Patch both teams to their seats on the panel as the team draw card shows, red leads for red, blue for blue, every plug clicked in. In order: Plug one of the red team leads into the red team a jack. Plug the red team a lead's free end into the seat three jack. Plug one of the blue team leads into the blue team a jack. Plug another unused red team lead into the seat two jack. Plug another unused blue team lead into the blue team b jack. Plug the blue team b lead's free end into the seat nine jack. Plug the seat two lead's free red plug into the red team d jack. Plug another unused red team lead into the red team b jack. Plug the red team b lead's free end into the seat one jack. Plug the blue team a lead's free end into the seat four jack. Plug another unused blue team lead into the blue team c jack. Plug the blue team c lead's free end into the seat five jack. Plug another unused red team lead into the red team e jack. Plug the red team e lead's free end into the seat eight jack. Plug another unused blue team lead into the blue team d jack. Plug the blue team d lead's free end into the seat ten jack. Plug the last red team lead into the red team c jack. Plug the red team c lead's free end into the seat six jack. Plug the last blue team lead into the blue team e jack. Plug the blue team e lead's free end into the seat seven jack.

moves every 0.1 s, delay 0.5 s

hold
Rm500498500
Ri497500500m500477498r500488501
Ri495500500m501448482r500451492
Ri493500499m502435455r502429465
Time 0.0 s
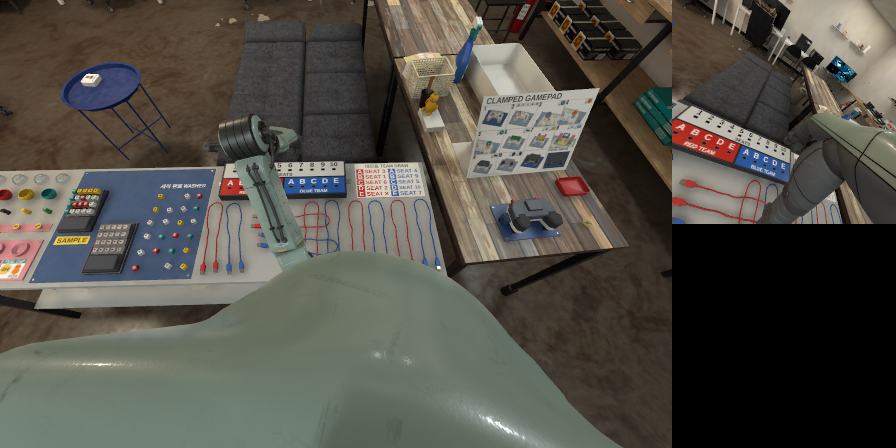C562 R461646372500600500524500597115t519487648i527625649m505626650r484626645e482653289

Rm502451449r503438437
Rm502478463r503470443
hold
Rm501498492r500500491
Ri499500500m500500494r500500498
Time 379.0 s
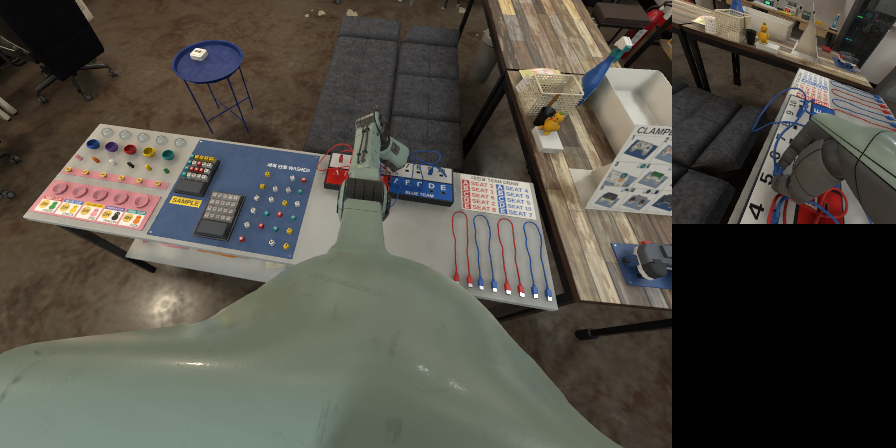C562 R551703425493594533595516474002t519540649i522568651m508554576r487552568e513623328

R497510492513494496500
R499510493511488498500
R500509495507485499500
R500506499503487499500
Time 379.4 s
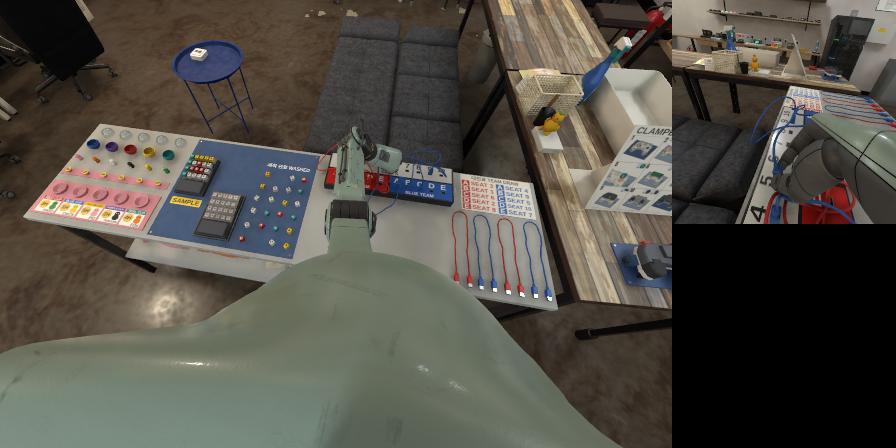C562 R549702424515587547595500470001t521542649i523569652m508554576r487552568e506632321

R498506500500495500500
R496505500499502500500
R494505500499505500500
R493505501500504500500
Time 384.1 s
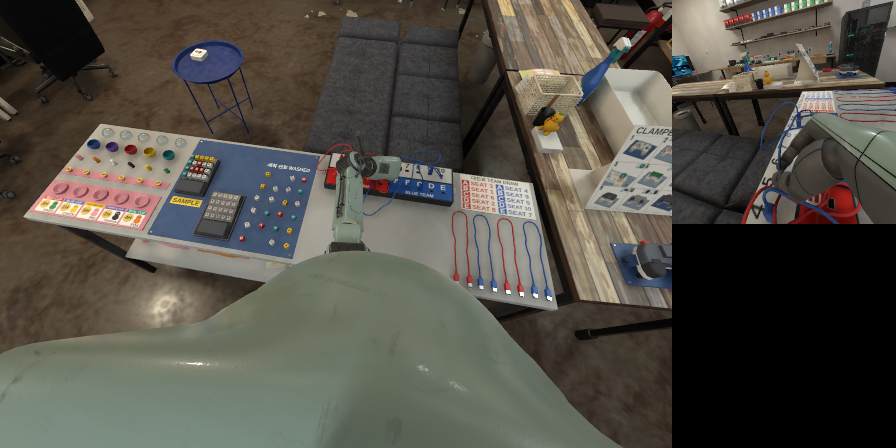C562 R548701423512574567598500482000t522545648i522567650m508554576r487551568e505648303

hold
R500508499t497505498i500495498m500500502r501499502
R500506499t497496500i499504499m500499505r501497508
R500504499t496491501i498510500m500497510r500498507
R500501499t496490501i498511500m500499511r500497509
R500498500t496491501i498509501r500499506
R500494500t497493500i499503500
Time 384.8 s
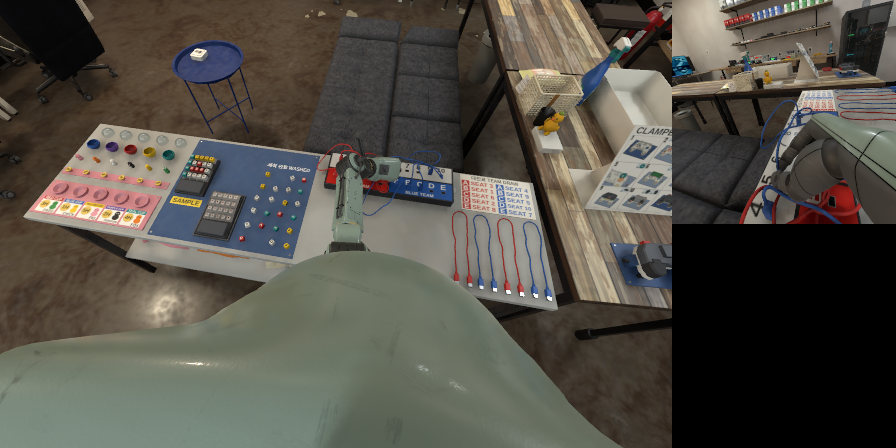C562 R548702423512573567598500482000t523545648i523567650m508554576r486552568e505648303

R499490497m499500502
R498486494t499496500i500499500
R496479489
R496472484
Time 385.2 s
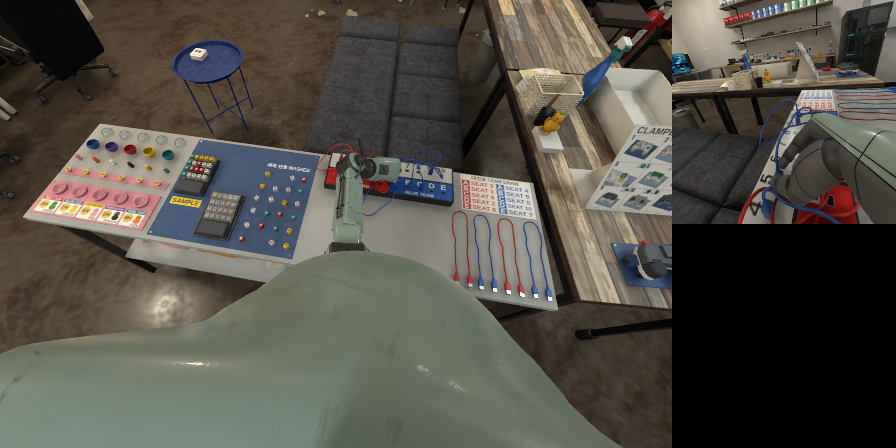C562 R548702422512574566598500482006t521539649i521575650m508552585r486549575e505648302

R496465479t501501500
R498461475t501503500
R505465469496500500500
R514473463492500501500t501502500
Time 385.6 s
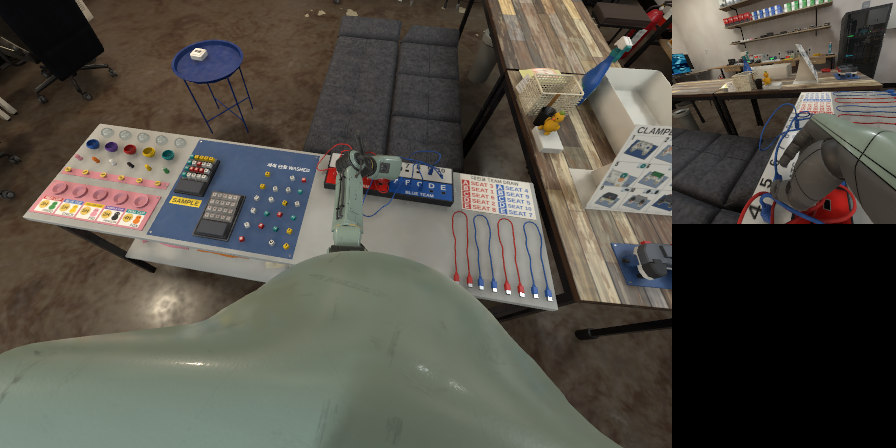C562 R548698420512575565598500482013t518533648i520578650m508552589r487548580e504649300

R521484458489500502500
R525494455486500502500
R527500455485500502500
R528503454484500503500
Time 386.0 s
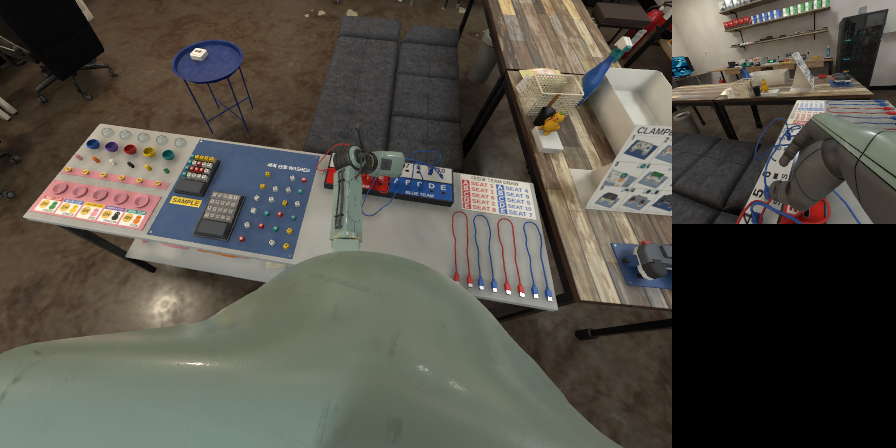C562 R546683411512575566598500482013t519533649i520578650m508552589r487548580e504654291

R528505455483500503500
R527507455482500503500
R527508455482501503500
R528509456481501502500
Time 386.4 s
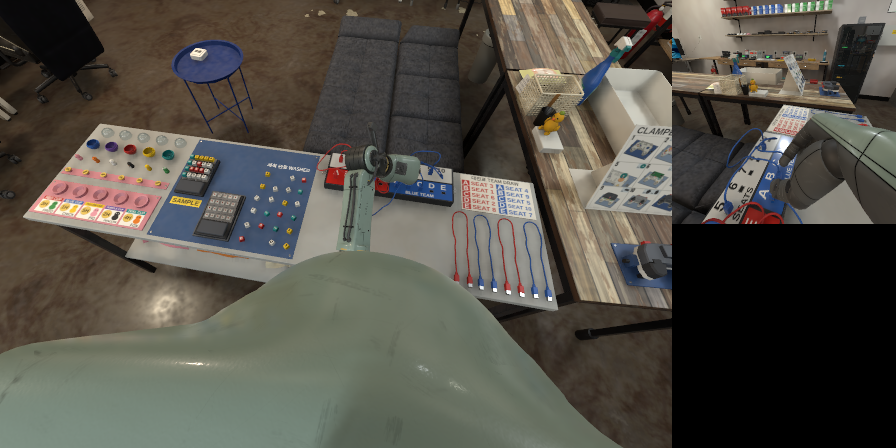C562 R554676392510584553598500482011t519535649i520578650m508552589r487548580e506657283

R527510456481500502500
R527512456481500503500
R527513456482500503500
R527513456482500503500
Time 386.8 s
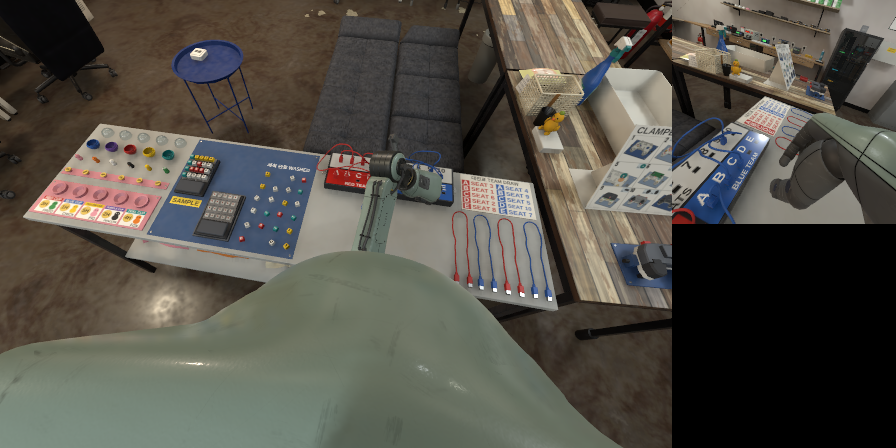C562 R565678371505595531598500483011t519535649i520578650m508552589r487548580e510658278

R526515456483500502500
R525518458484500502500
R524520461486501502500
R521522465488501501500
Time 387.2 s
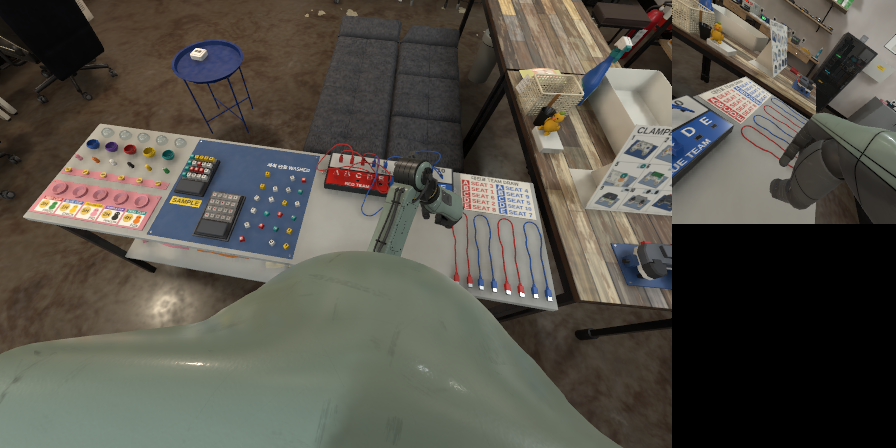C562 R578683347500600500598500483011t519535649i520578650m508552589r487548580e515659275

R517522470490500501500
R514520476492500501500
R511516481495500500500
R509513485497499499500
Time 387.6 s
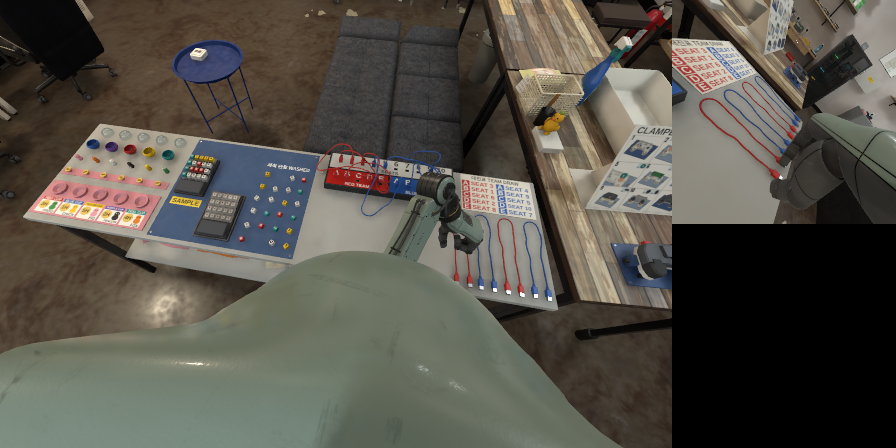C562 R588689329496598479599500483011t519535649i520578650m508552589r487548580e517659273

R505508491
R501502498
hold
hold
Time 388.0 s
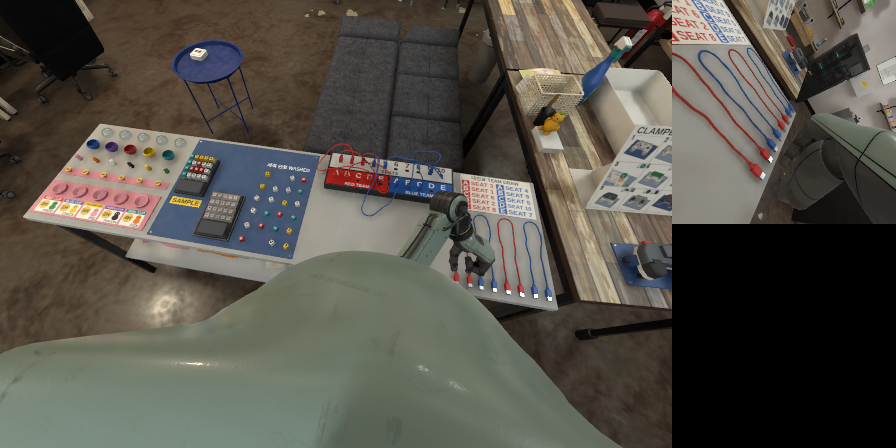C562 R596699315493593464598501482011t519535649i520578650m508552589r487548580e518660270

hold
R501506507492501501500
R502513514484502501500
R502514515483501501500
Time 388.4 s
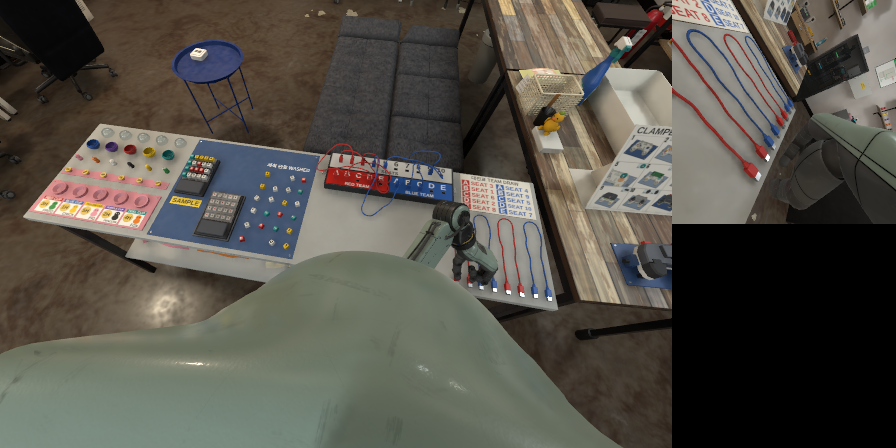C562 R598702311493592461599500483011t519535649i520578650m508552589r487548580e518660268

R501512512484501501500
R501511509485501501500
R500512506487501501500
R500513504489500501500
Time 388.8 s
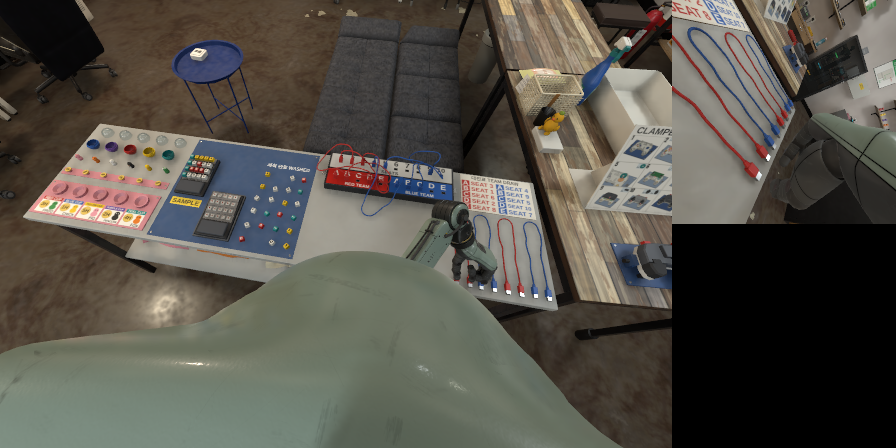C562 R599704313492588454598499482011t519535649i520578650m508552589r487548580e522658275

R500513503493500501500
R500511501497500500500
R500510500499500500500
R500507500
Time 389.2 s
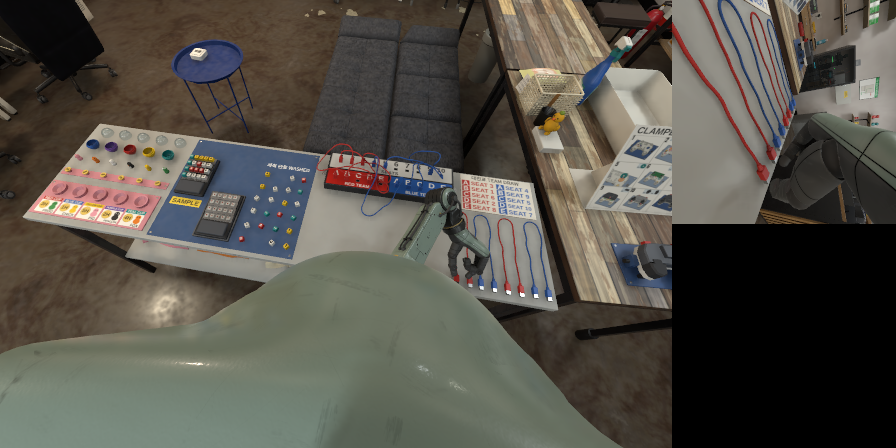C562 R599708316490576435598496481011t519535649i520578650m508552589r487548580e526653285

R500503500
hold
hold
Rt501503500i501496500
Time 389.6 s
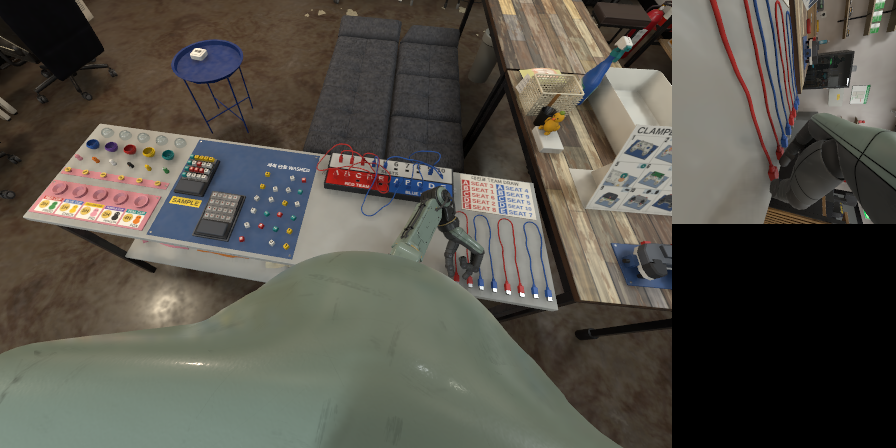C562 R599714317489567426598495481011t519535649i520578650m508552589r487548580e530648293

Rt501505500i501494500
hold
Rt501505500i500494500
Rt500505500i500494500
Rt501505500i501494500
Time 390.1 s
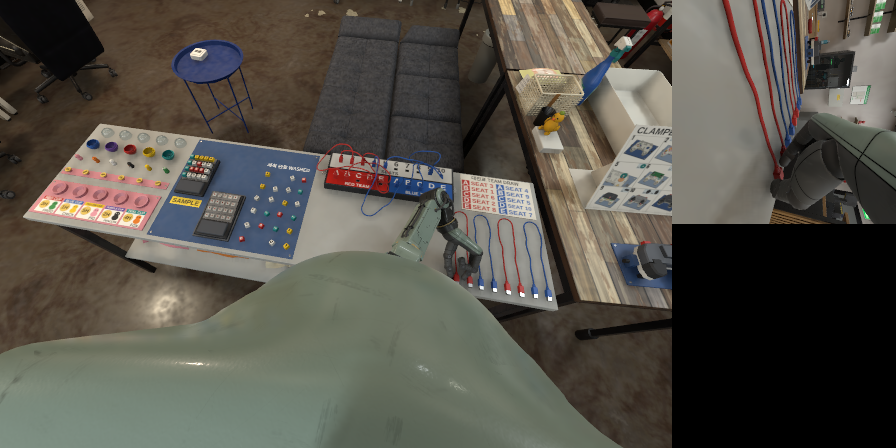C562 R599715317489567426598495481011t519535649i520578650m508552589r487548580e531648294

Rt501503499i501496499
Rt502508497i502491496m501500497r500500498
Rt502513495i502487494m501500496r500500496
Rt501510497i501490496
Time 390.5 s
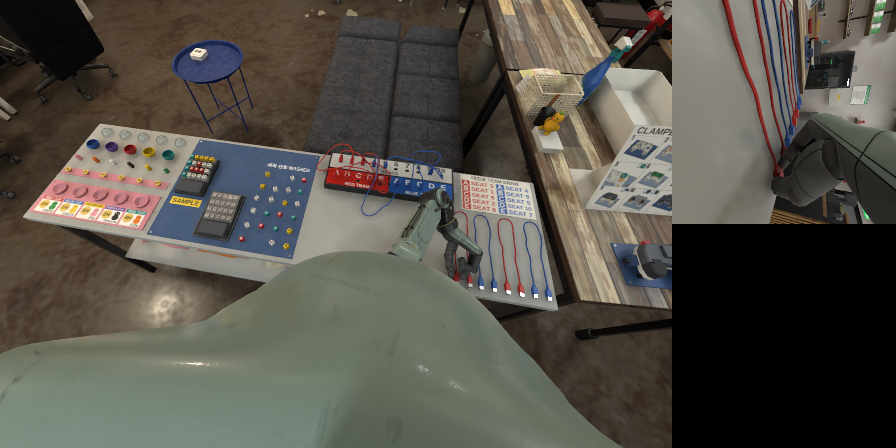C562 R599715317489567426598495481004t519539649i521572651m507552590r487548580e531648294

Rt501505499i501494499m500500496r500500496
Rm500500496r500500497
Rm500500496r500500497
Rt501507498i501494498m500500496r500501497
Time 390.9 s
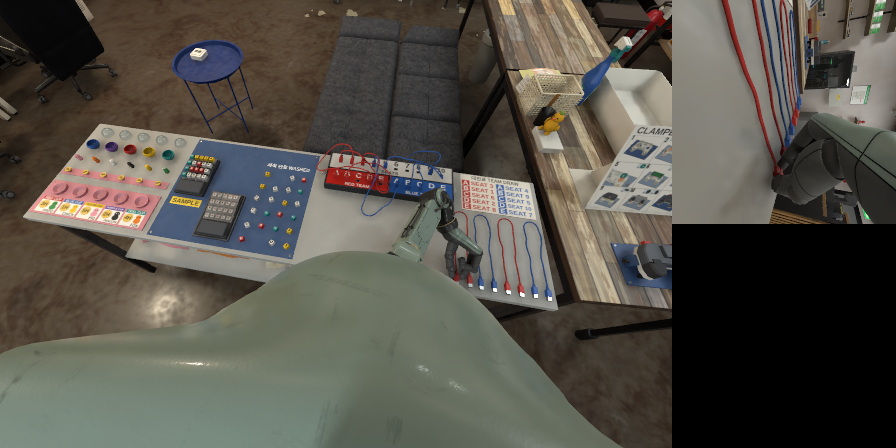C562 R599715317489567426598495481002t519540649i522570651m508552589r487548579e531648294

Rt501509497i501492497m500500496r500501497
Rt501510497i501491497r500501497
Rt501506498i501494498m500501497r500501497
R500495500t501506499
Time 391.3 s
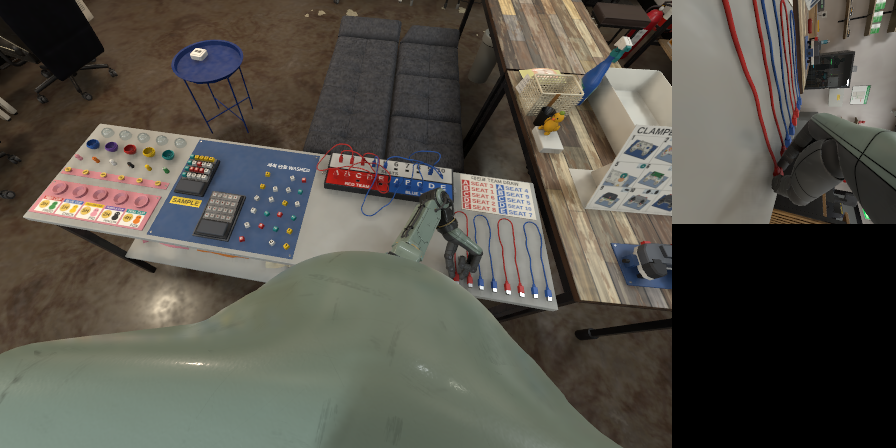C562 R599715317489567426598495481002t519540649i522569651m508552583r487548574e531648294

R500486500r500501499
R499476501502500499500
R496468504505500498500
R491465513508500498500t502508498i501493498
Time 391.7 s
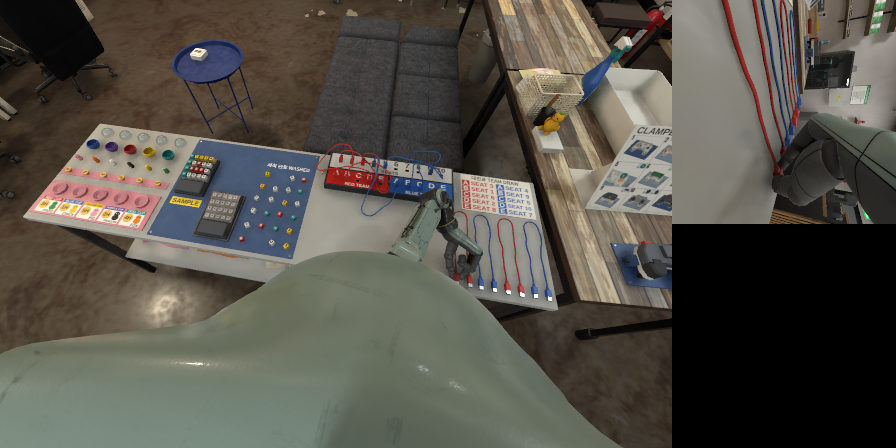C562 R599715317489567426598495481001t519541648i522569650m508553579r487550571e531648294

R482466525512501497500t501509497i501492497m500500499r500501499
R474470536515501497500t501511497i501490497
R471476541517501497500t501512496i501489496
R470481544519502497500t502513496i502487495
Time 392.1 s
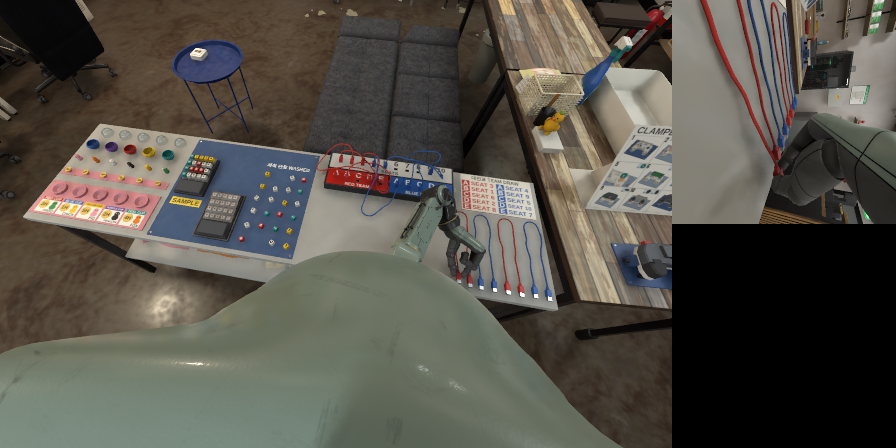C562 R599709317490568427598495481002t519540649i522569650m508554577r487551569e529649291

R469484544520502497500
R468487544521503498500
R468489544522503499500
R469491545522502500500
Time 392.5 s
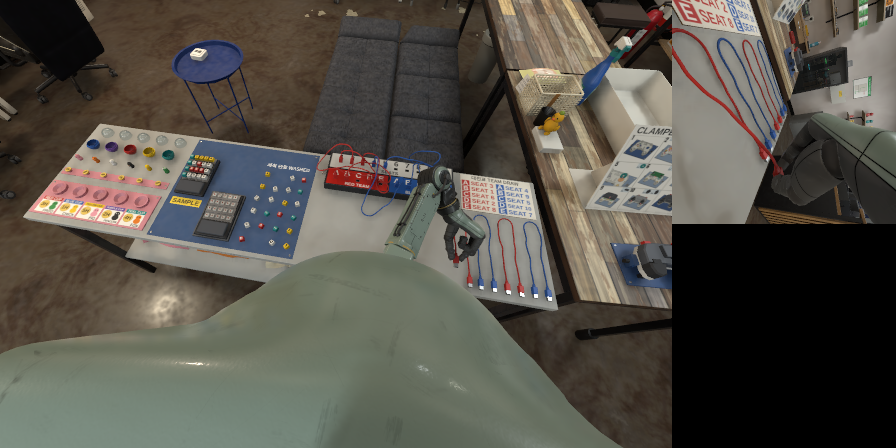C562 R591695328493581441598494479002t519541648i522569650m508554577r487551568e524652289

R469493545522502501500
R469496545521503502500
R469499545520503502500
R470501545519502503500
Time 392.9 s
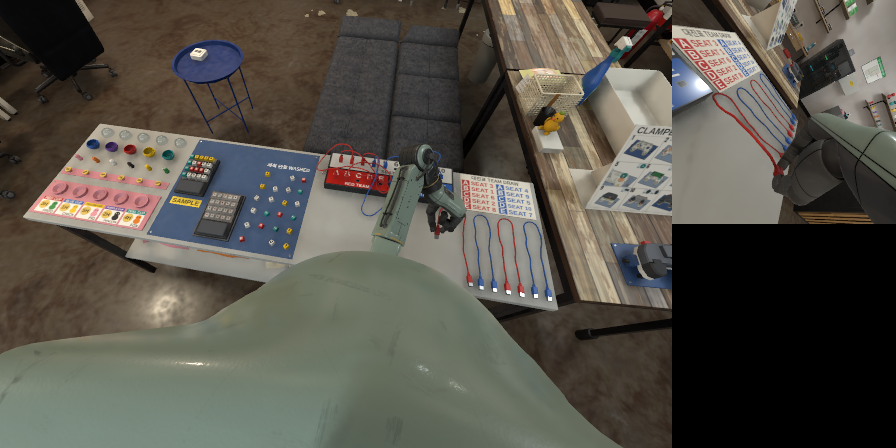C562 R578689349496595468597496475001t519541648i522569650m508554576r487552568e519652292

R471502543517502503500
R474503539514502503500
R478506533511501503500
R483509526508501502500
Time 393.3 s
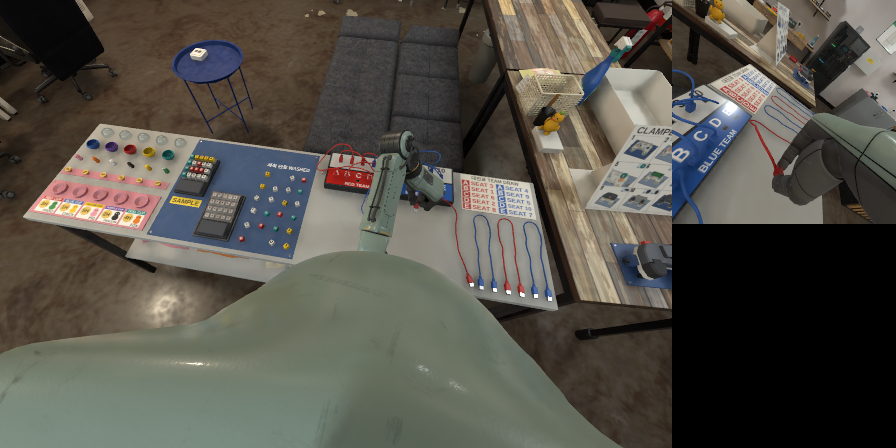C562 R564686370496600501596504471001t519541648i522569650m508554576r487552568e514651295

R489512517506501501500
R494512508
R498507503
Rt502511497i502489497m500501499
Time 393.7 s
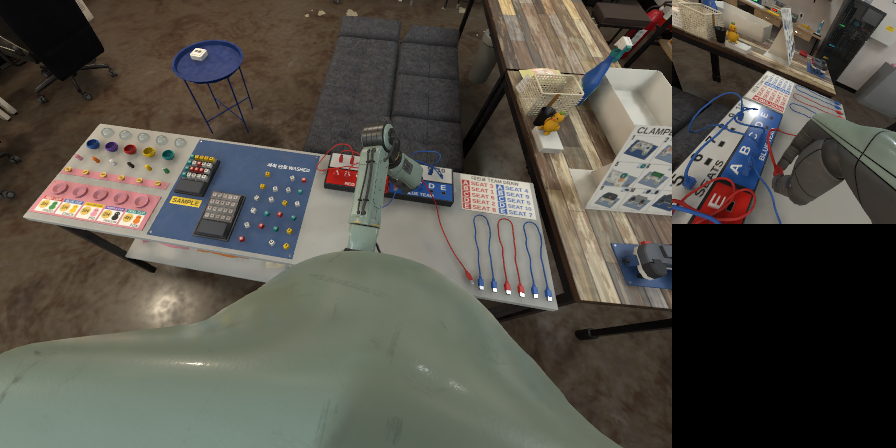C562 R552686390493596525594515470001t519541648i522569650m508554576r487552568e511649299

R500500500501500501500t501507498i501493498r500500499
R500500499t501505499i501495499
Ri501494498m500499501r500500501
hold
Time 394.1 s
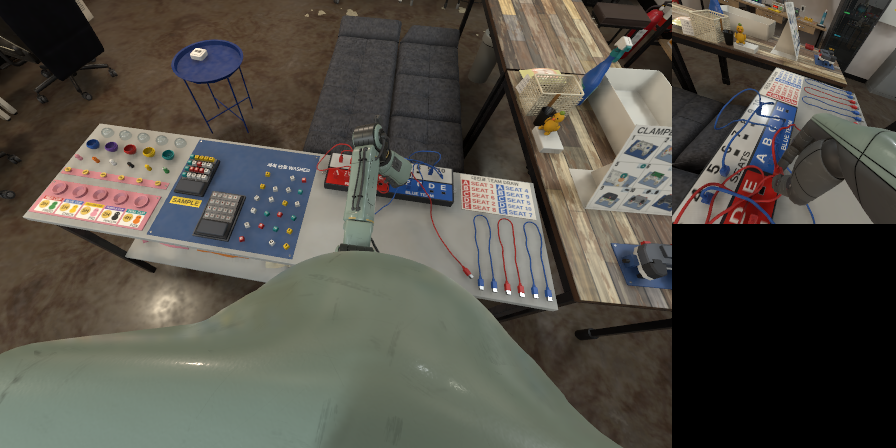C562 R546691398491594534594519471001t519541648i522569650m508554576r487552568e509648301

Rm500499502
hold
R499504502500500499500t501507498i501493498
R496510505501499498500t501508498m500500499
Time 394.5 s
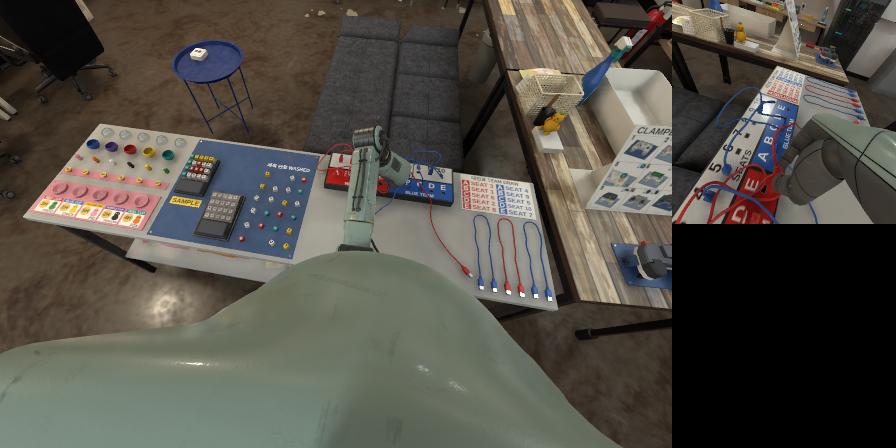C562 R546691399490593535593520471002t519541648i522570650m508555576r487552567e509648300

R495515507r500500499
R496517508i501492498
R497515508t501508498m500501499
R498512508t501510497i501489496
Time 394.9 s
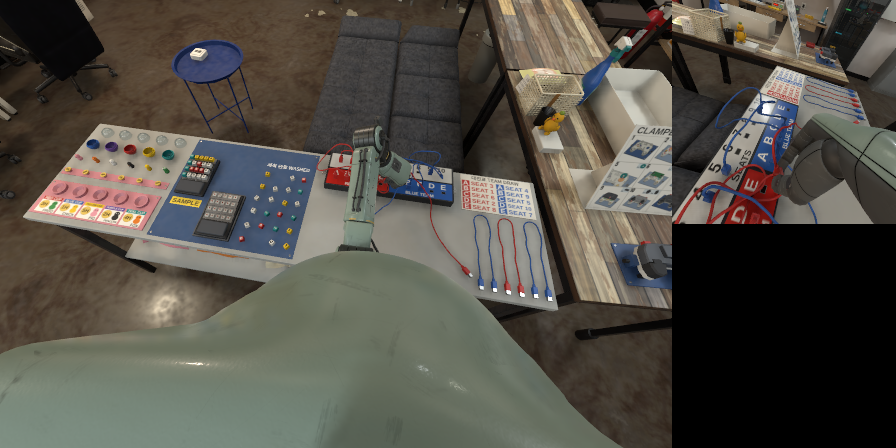C562 R546691399491593535594520471002t519540649i522570650m508553577r487552569e509648301

R499508507t501508498i501491497
R499505504
R500504501t501507498i501493498
R502502501
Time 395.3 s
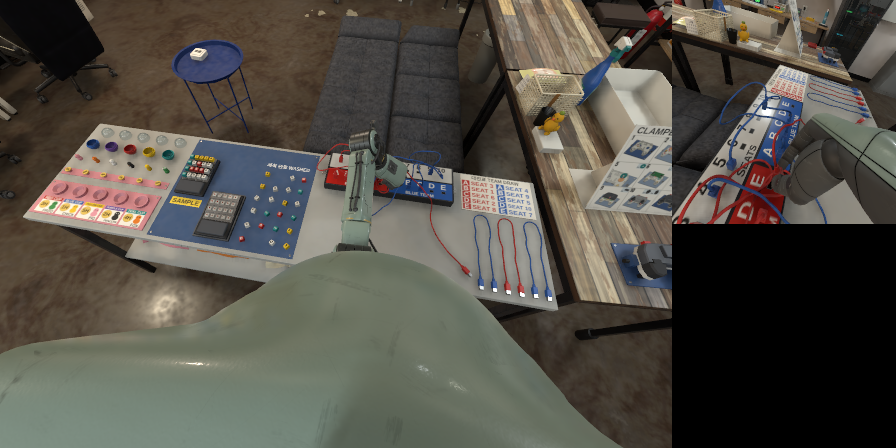C562 R544697402492593535594519472002t519541648i522570650m508553577r487552568e508648301

R503501502501500499500
R503501502502500498500
R501501501503500495500
R497502498505501488500
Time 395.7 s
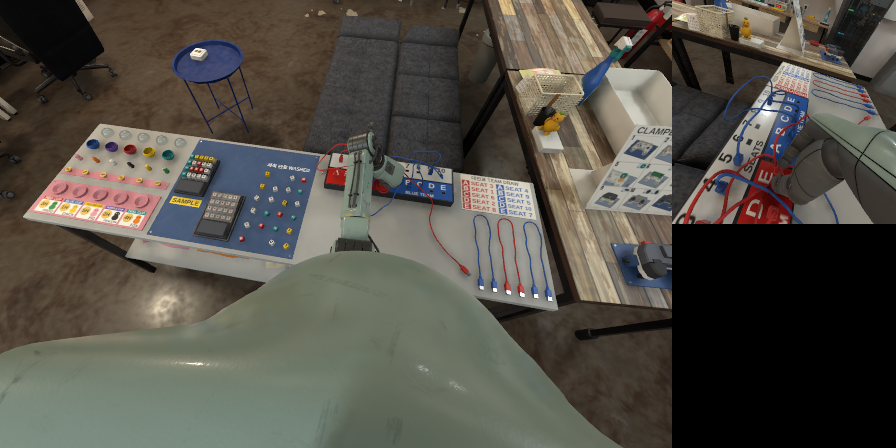C562 R544701405492593535594519472002t519541648i521569650m508554576r487552568e508646304

R494502496509503485500
R493503494512505485500t500509497i501490497
R493505493513505488500t500511497i502488496
R494506493513503493500t500512496i502487495
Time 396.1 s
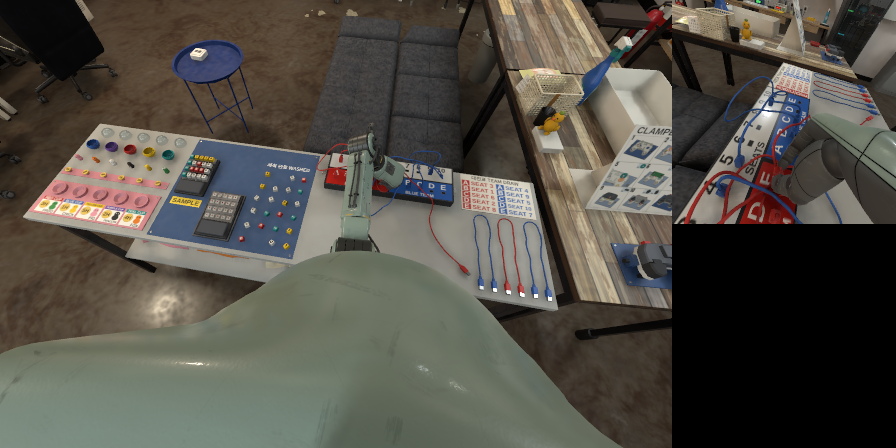C562 R545702405493593537594518472002t520541648i521570650m508554576r487552568e508646304

R497508493512497496500t500514496i503485495
R500509493511490498500t500515495i503483494
R501507494509487499500t500516495
R502504496504486500500
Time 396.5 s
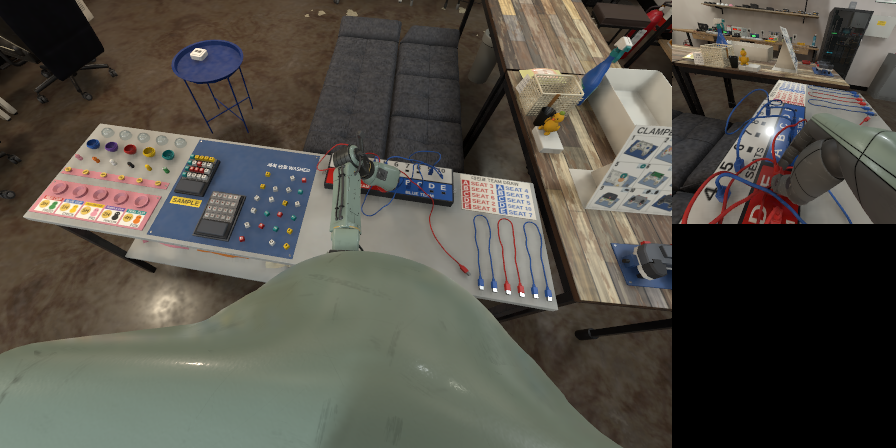C562 R544702405513587547595503469002t520541648i521570650m508554576r487552568e503651297

R501503499500490500500
R499503501499499500500
R496503501499505500500
R495503501499505500500
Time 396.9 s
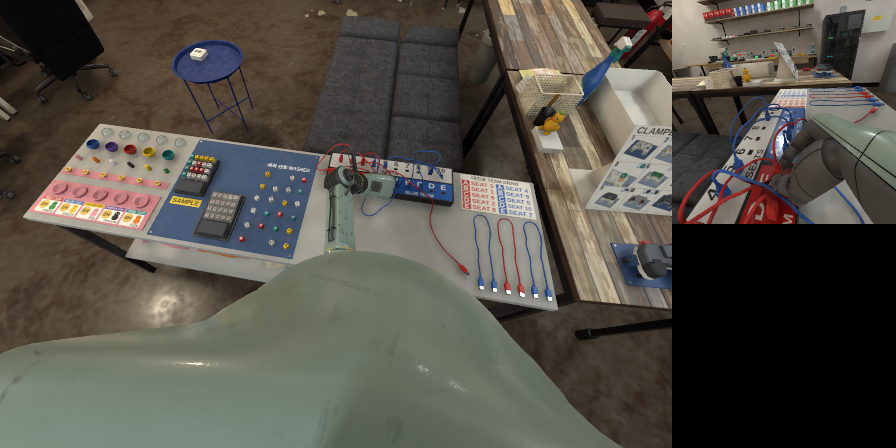C562 R542704402516576563597501474001t520541648i522569650m508554576r487552568e502656285

R495503501500503500500
R496503501
hold
R497503501499500501500t502517495i503482494
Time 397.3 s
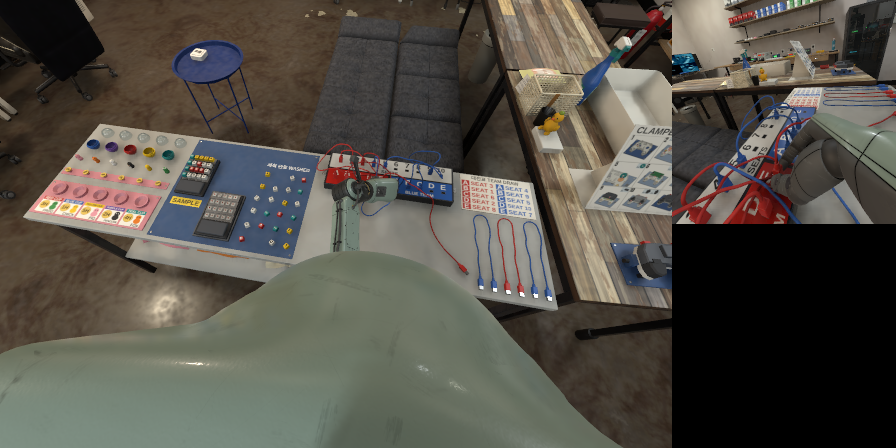C562 R542704402508574567599501486001t521541648i522569650m508554576r487552568e502659279

hold
hold
hold
hold
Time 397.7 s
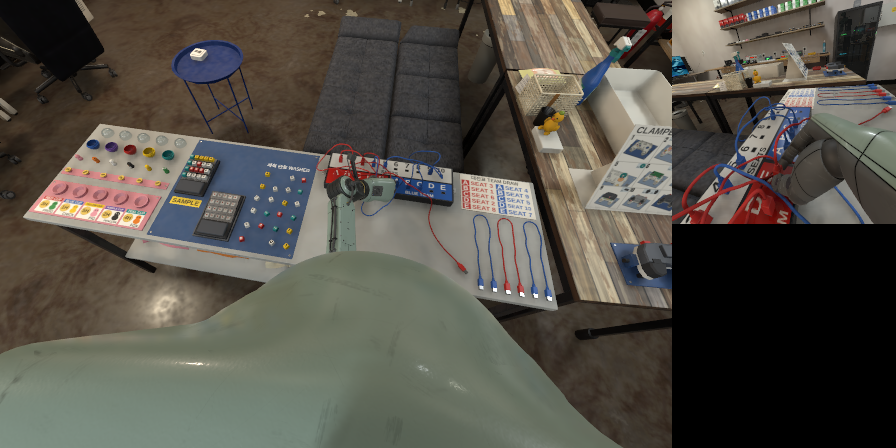C562 R541704402513573567598501481001t520541648i522569650m508554576r487552568e502658281

R499503500t501515495i502483494m500499501r500500501
R499502500t500507498i500492497m500499506r500498505
R500501500t500498500i499502499m500499507r500497508
R501501500t499495500i498506500m500499507r500499507
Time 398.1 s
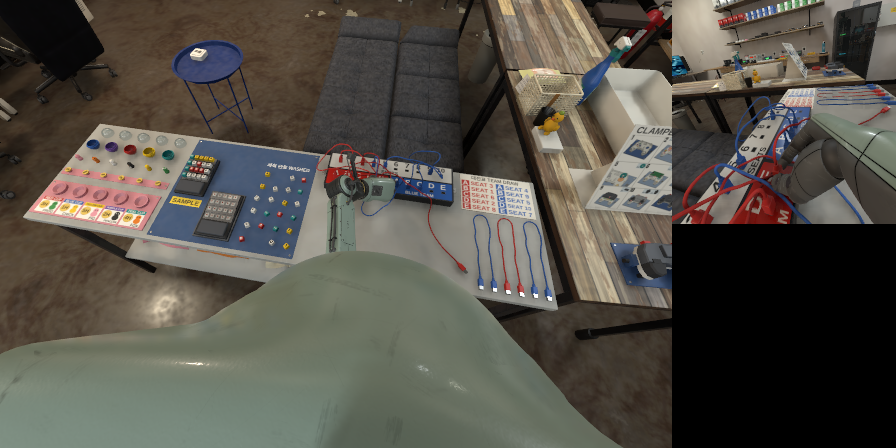C562 R541704402513573567598501480001t520542648i523570651m508554576r487552568e502658281

R501500500499499500500t500495500i499506500r500499507
R501498501i499505500m499500503r500499505
R502495502499500499500t500499500m499500503
R502491502i499500500
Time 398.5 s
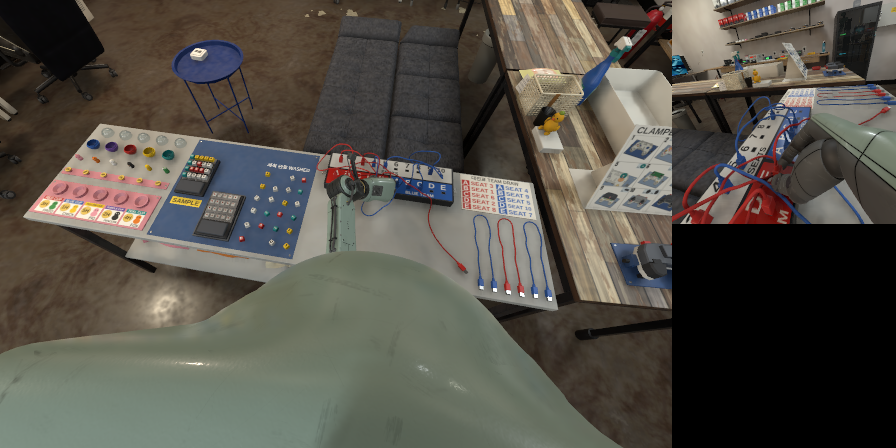C562 R541704402513574567598501480001t520541649i522570650m509553579r487550570e502658281

R501489501500499499500i500499500m500500503
R501490501m500500503
R501494500500500500500
hold
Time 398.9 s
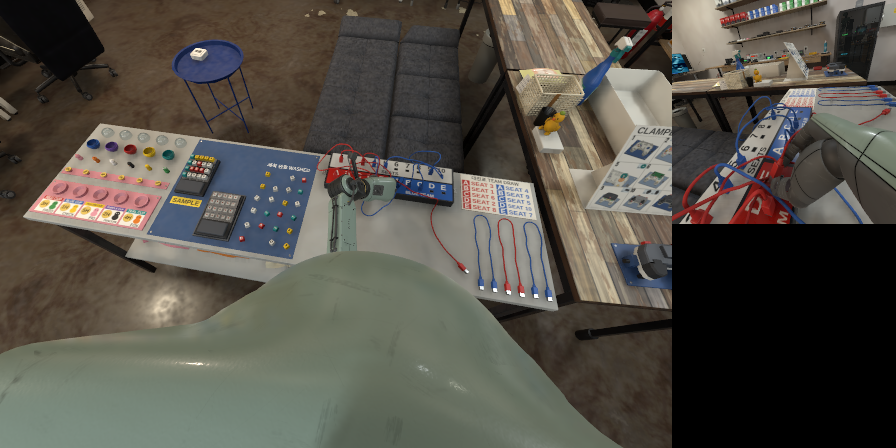C562 R542704402512574566598501481009t519537649i521576650m508553585r487548579e502658281

R500500500
hold
R500499501500501501500t500501500i500499500
R501498502501504506500t500504500i500495500
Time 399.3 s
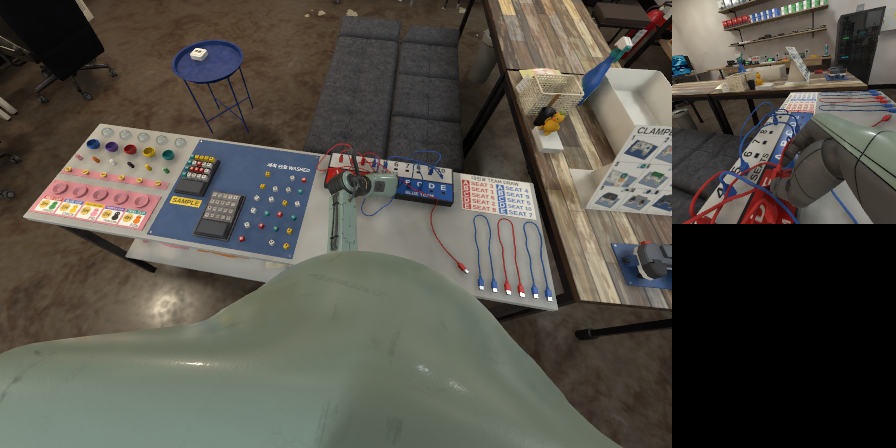C562 R542699403513574566598499482008t519537649i521576650m508552589r487548580e502658281

R502498502501507511500
R502498502501509513500t500504500i501495500
R500498502501508512500t500504500i501495500
R499499501501505507500t500504500i501495500
R500499500t500502500i499500500
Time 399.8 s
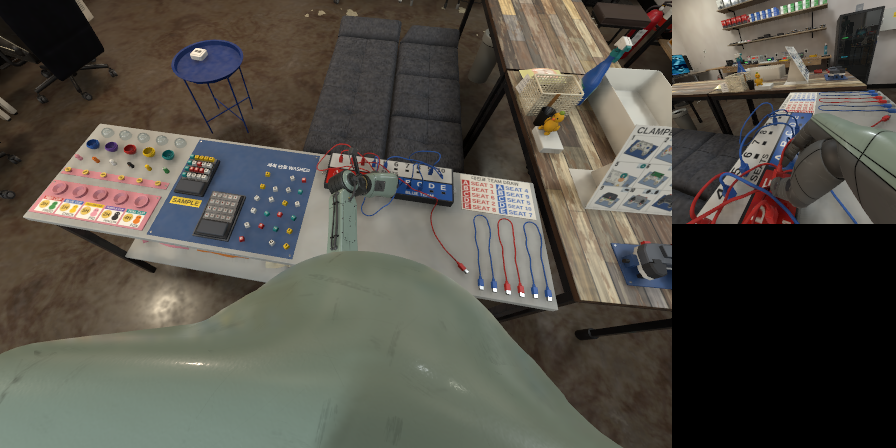C562 R542699403512575566598501480008t519537648i521575650m508553589r487548580e502657283

R500500499500500501500t500503499i500496499m500500499r500500499
Rt501506498i501493497m500500496r500500497
Rr500500496
Rt501507498i502492498m500500496
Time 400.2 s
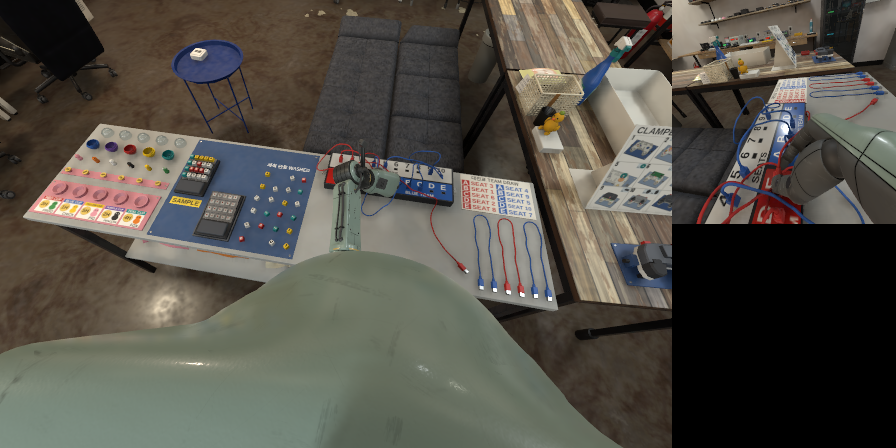C562 R543698403507575566594518470001t520541649i522571650m508553589r487548580e503656286

Rt500508498i501493498m500500496r500500496
Rt501508498i501492498m500500496
Rm500500496r500500497
Rt501508498m500500496r500501497
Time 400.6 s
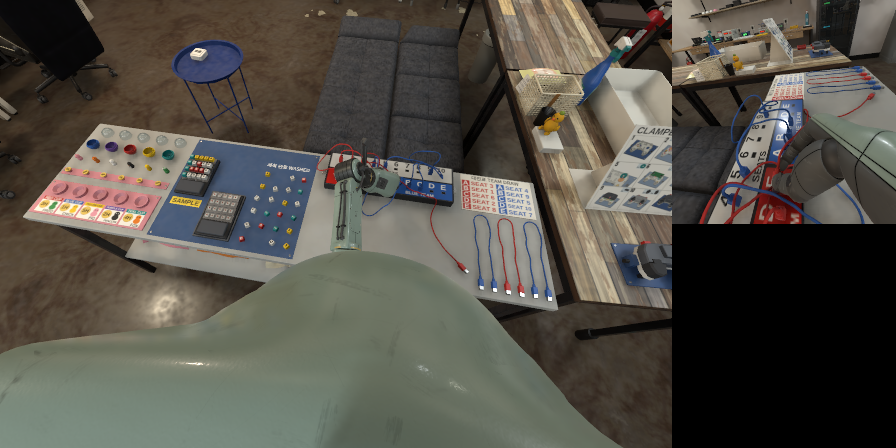C562 R543698403506575566593520469000t519543649i522569650m508553588r487548579e504656286

R500498500i501495499m500500496r500501497
R500496500t501506498i501494498m500500497r500501497
R501495500t500499501i500502501m500500510r500499509
Rt500501501i500499501
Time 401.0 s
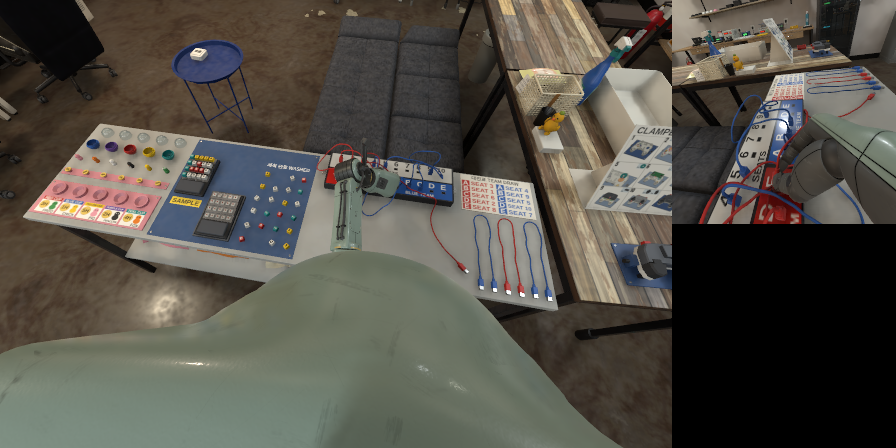C562 R543698403506575566593520469000t520546648i522565649m508553582r487548573e504656286

Rm500500510
Rt500503501i500496500
Rt500501500i500498499
R500498497t500497500i499505500
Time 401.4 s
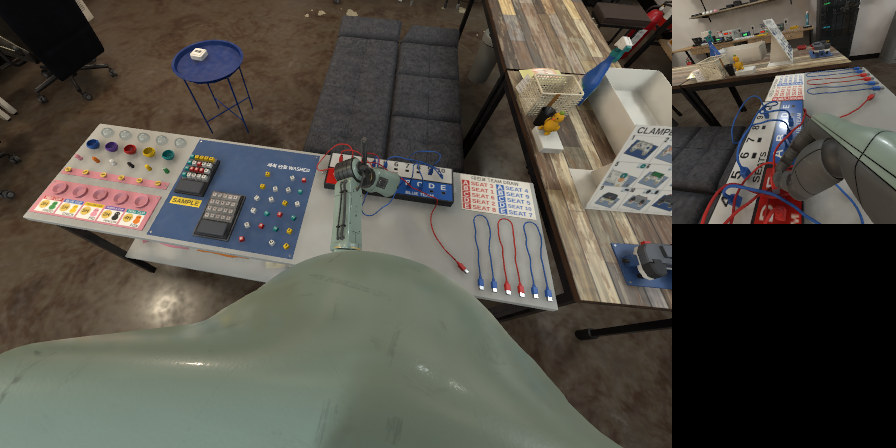C562 R543697403506575566593520469000t520548647i523563649m508553578r487549570e504656286

R501495492t500493499i498512501
R504494490501500505500t500491499i498515500
R507494492502500511500t500491500i498517501
R508496494502500515500t500494500i499509499
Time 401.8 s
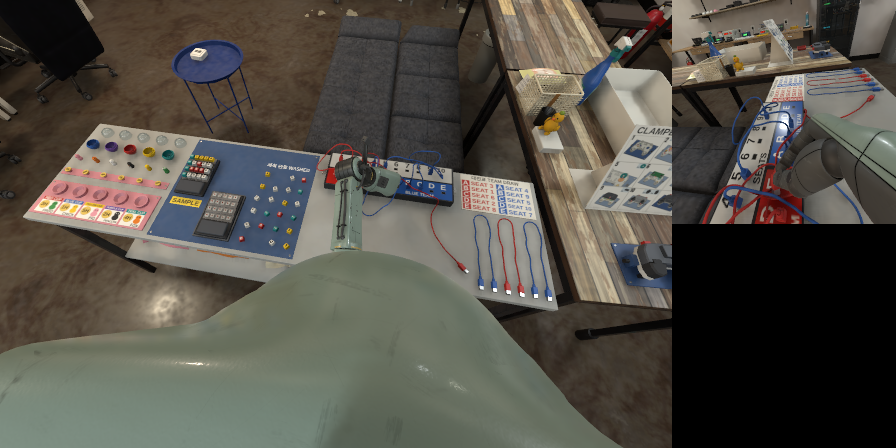C562 R543697403506575566593520469000t519547649i522563651m508552590r487548580e504656287

R507497496503500516500i499504499
R505497498502500511500i500500499
R502498499
hold
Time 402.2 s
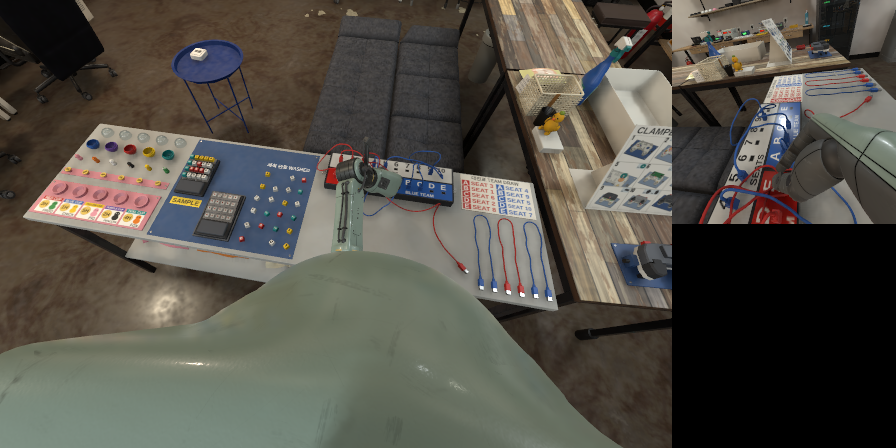C562 R544695401504574567592523469001t519541649i521569652m508552590r487548580e504657284

hold
hold
R502497496497492495500
R504494493493484491500
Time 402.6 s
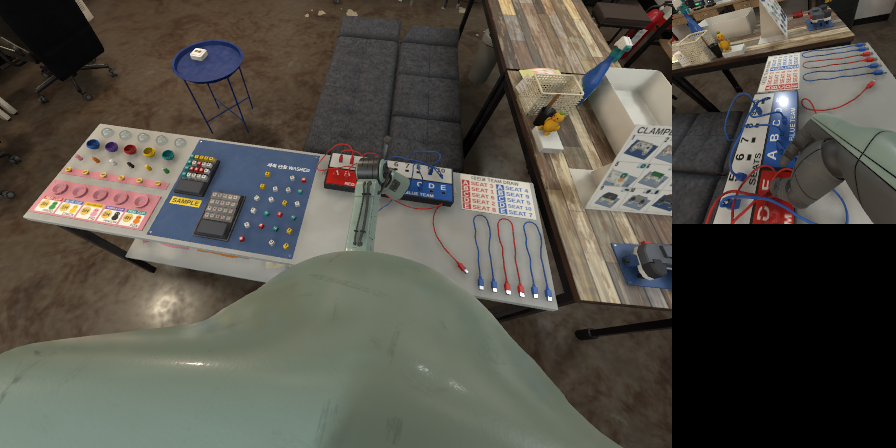C562 R546693399489571570585543470010t519536649i520577650m508553590r487548580e508657282

R505493493491482490500
R505494494491482490500
R504496495492482490500
R503497494492482490500
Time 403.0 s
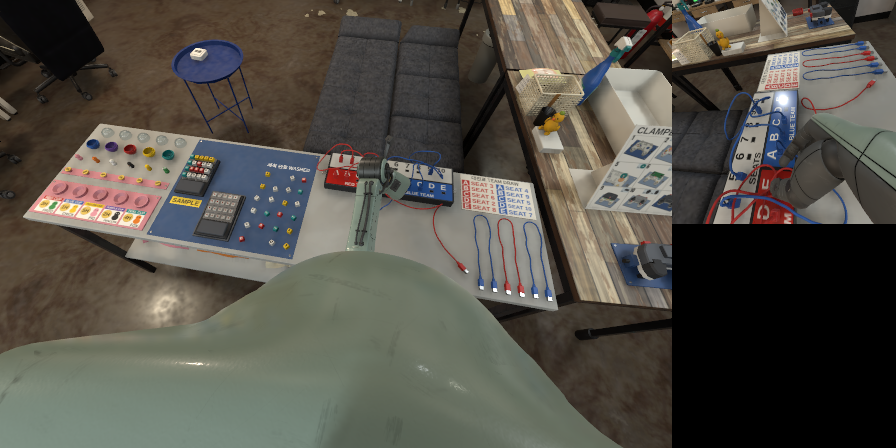C562 R546693399489571569585543470011t519535649i521577650m508553590r487548580e508657282

R503498494492482490500
R503499494492482490500
R503500495491482490500
R503501495492483490500
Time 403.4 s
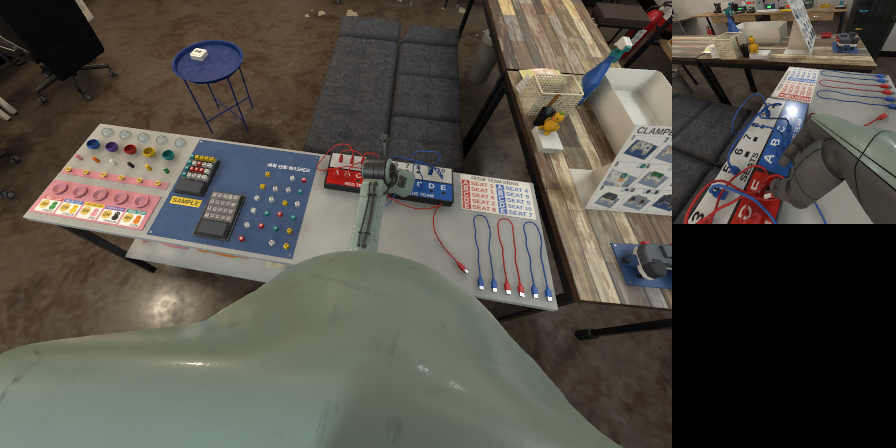C562 R547691395483581556596527489011t519535649i521577650m508553590r487548580e509658281

R503502495493485491500
R502502494494487493500
R502501495496490495500
R502501496497493496500
